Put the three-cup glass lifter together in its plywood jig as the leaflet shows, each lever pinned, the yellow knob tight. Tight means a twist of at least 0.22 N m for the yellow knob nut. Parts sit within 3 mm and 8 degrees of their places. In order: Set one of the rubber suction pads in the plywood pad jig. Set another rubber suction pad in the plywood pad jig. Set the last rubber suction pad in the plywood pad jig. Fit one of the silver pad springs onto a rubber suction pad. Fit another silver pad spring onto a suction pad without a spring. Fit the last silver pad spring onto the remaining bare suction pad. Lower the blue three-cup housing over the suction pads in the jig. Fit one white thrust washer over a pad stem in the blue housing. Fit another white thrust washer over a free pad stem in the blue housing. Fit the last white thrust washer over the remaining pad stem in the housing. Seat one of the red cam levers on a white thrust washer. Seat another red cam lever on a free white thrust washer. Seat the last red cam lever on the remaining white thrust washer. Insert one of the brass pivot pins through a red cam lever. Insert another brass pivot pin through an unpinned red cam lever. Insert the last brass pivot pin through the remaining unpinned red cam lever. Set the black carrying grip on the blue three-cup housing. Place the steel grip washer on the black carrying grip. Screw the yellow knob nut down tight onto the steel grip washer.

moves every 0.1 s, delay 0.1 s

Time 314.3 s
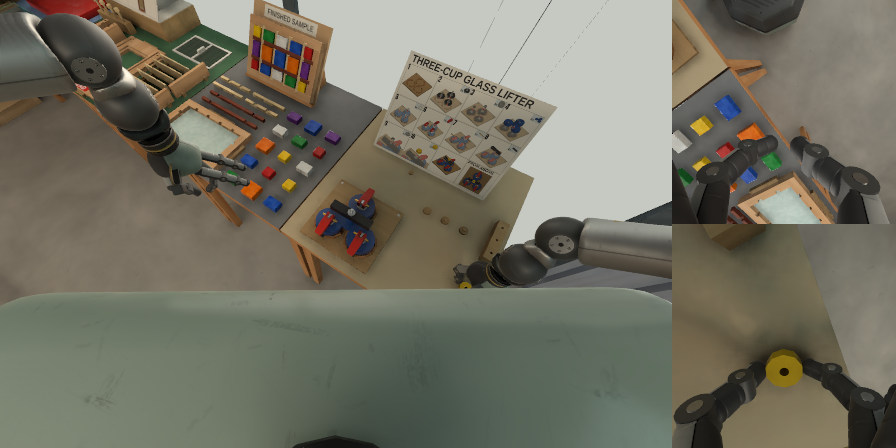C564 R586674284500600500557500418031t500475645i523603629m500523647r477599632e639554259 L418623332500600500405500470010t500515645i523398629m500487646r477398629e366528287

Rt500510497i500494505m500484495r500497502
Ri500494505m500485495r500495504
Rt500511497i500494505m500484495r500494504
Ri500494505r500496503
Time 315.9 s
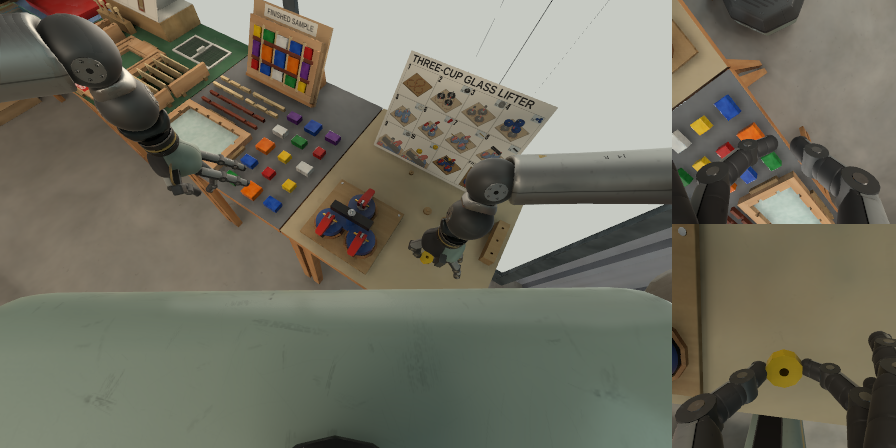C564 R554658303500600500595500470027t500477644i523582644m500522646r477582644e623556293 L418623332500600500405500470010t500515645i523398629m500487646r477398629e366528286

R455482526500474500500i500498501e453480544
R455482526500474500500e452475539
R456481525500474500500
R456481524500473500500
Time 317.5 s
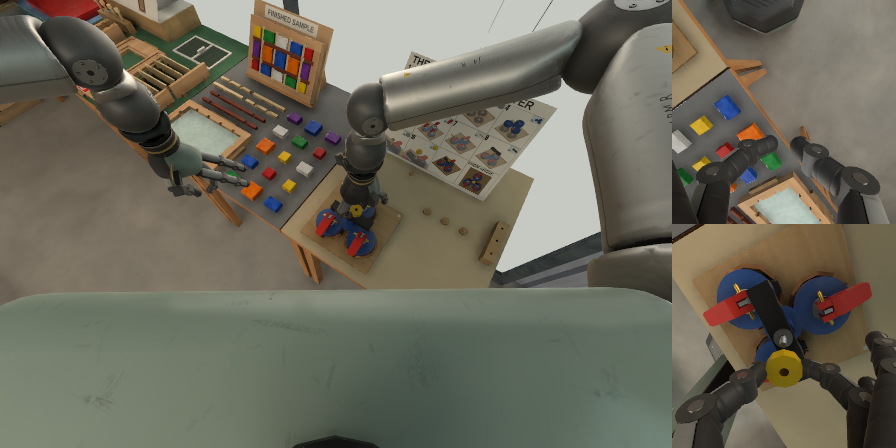C564 R510645329500600500582500558027t500477644i523580645m500522646r477578645e575539324 L418624332500600500405500470010t500515645i523398629m500487646r477398629e367528286

R495504507501500499500
R494505508
R496502504
hold
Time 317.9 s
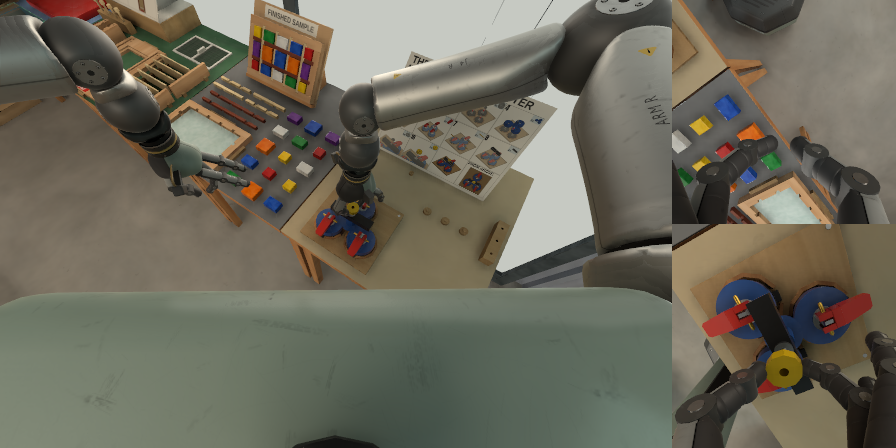C564 R508646332501600500581499558027t500477644i523580645m500522646r477578645e572540325 L418624332500600500405500470010t500515645i523398629m500487646r477398629e366528286

R501499499500500500500
R502499499
hold
hold
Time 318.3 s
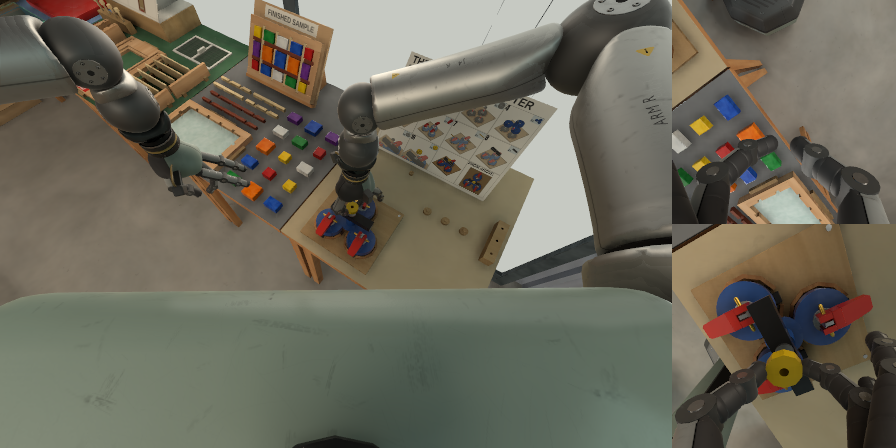C564 R508646332501600500582499558027t500477644i523580645m500522646r477578645e572540325 L419624332500600500405500470010t500515645i523398629m500487646r477398629e367528286

hold
R502499498
hold
hold
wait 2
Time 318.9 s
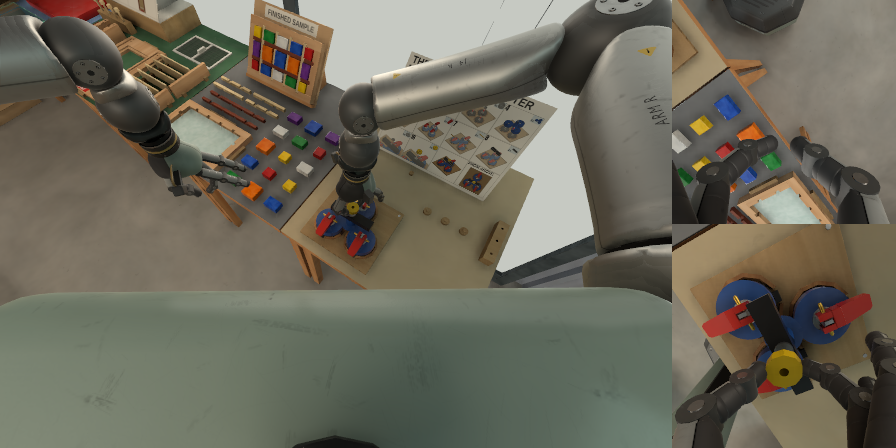C564 R508646332501600500581499558027t500477644i523580645m500522646r477578645e572540325 L418624332500600500405500470010t500515645i523398629m500487646r477398629e367528286

R501501500
R501502499
R502503499
R502504499
R501505499
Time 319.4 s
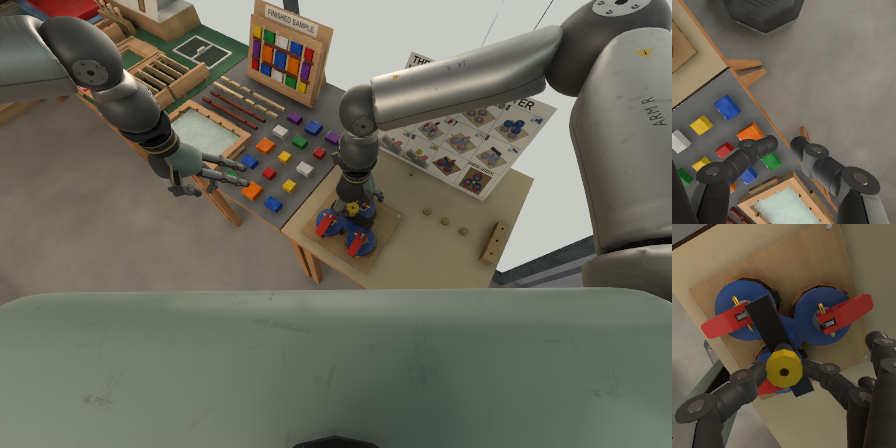C564 R508647332501600500582499558027t500477644i523580645m500522646r477578645e572541325 L418624332500600500405500470010t500515645i523398629m500487646r477398629e367528286

R501505498
R501505498
R501504499
hold
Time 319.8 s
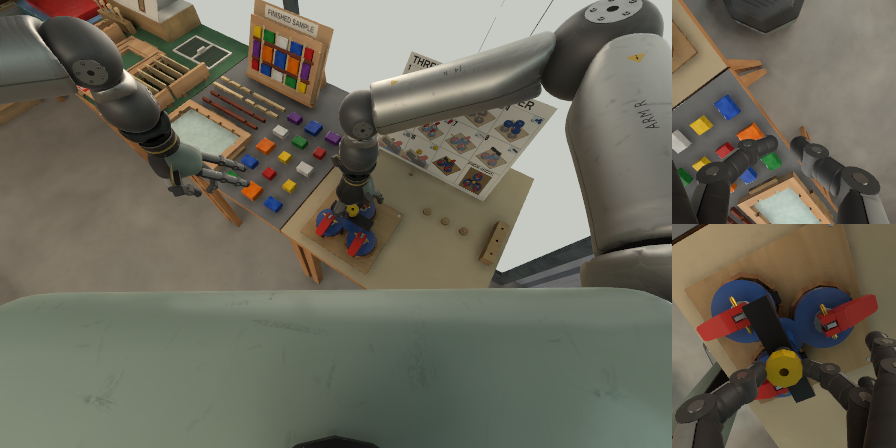C564 R508650332501600500581499558027t500477644i523580645m500522646r477578645e572542325 L418624332500600500405500470010t500515645i523398629m500487646r477398629e367528286

R501499499
hold
hold
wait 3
R502499499500524500500
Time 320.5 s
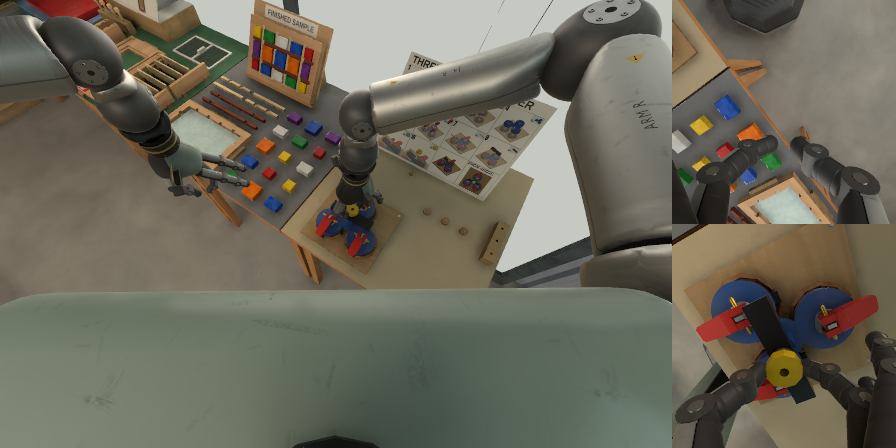C564 R508650332501600500581499558027t500477644i523580645m500522646r477578645e571542325 L418624332500600500405500470010t500515645i523398629m500487646r477398629e367528286

R501500499500548500500
R501500499500556500500
R501500499500557500500e500505500
R501500499501557500500e499499500
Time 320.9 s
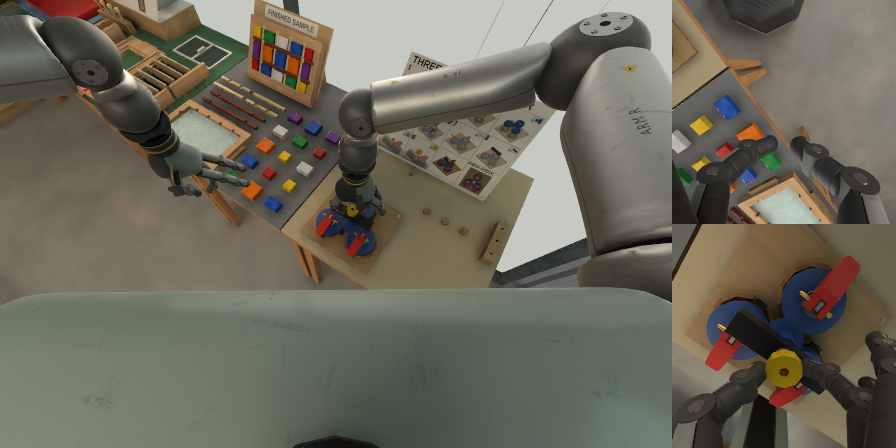C564 R508650332502600499600499506027t500477645i523580645m500522646r477578645e573546325 L419624332500600500405500470010t500515645i523398629m500487646r477398629e367528286

R501499499501556500500
R501500499500556501500e500501501
R501500499500557501500
R501499499500557500500e501503500
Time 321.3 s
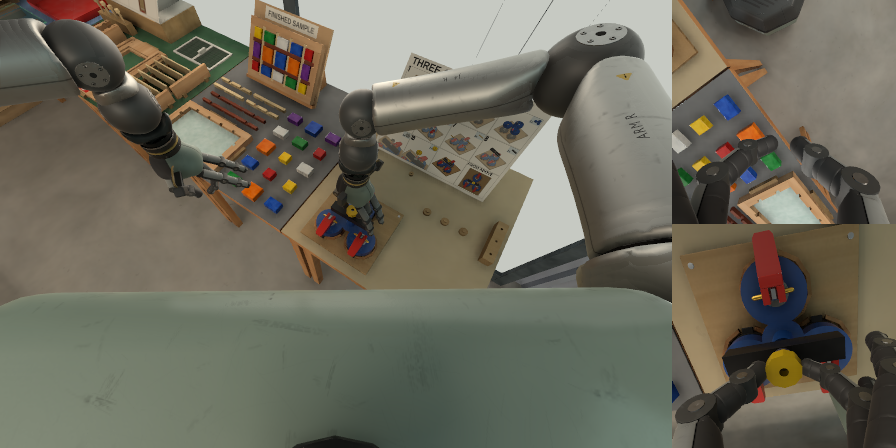C564 R508650332501600499570499429027t500477644i523580645m500522646r477578645e573547325 L419624332500600500405500470010t500515645i523398629m500487646r477398629e367528286

R501500499500557500500e500499500
R501500499501556500500
R501500499500556500500e503503499
R502499500500557500500e500501500
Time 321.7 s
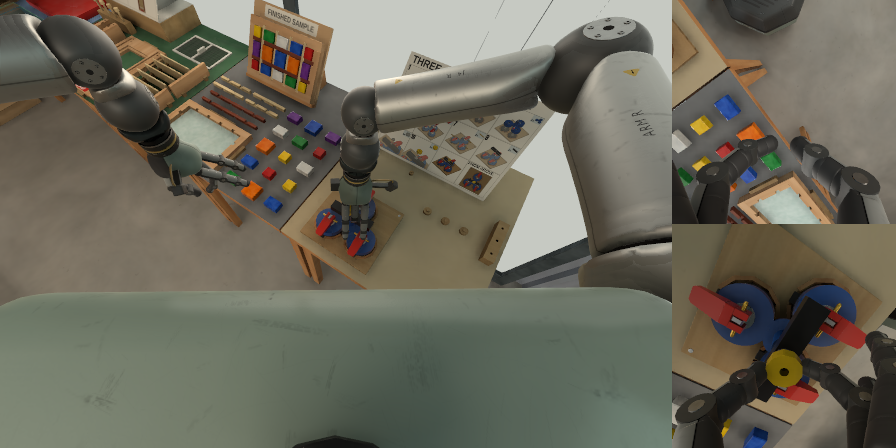C564 R508650332500600499492499400027t500477645i523580645m500522646r477578645e574548325 L418623332500600500405500470010t500515645i523398629m500487646r477398629e367528286

R502500500500557500500e503504499
R502500499501556500500e500500500
R502499499501557500500e500500500
R502500499500557500500e500500500
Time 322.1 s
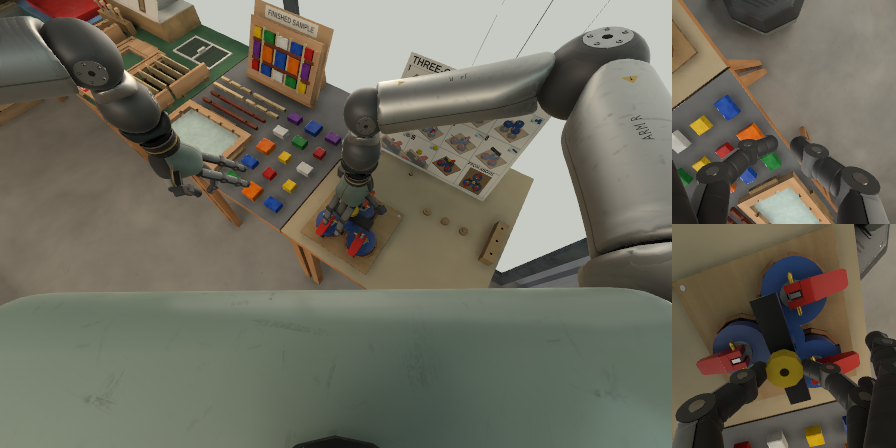C564 R508650333499600499426498433027t500477644i523580645m500522646r477578645e575548324 L419624332500600500405500470010t500515645i523398629m500487646r477398629e367528286

R502500499500557501500e501499500
R502500499501556500500
R502499499501557500500e497500501
R502500499500556500500e499498500
